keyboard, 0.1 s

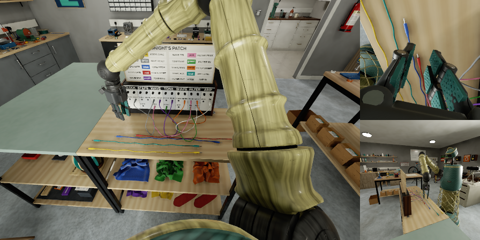R -292 476 609, 0 100 1, 52 -1 85, 28. Base. Head -37 40. Camera 622, 0 65 76, 100 0 0

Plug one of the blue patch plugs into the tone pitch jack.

> a7 f14 s7 q6
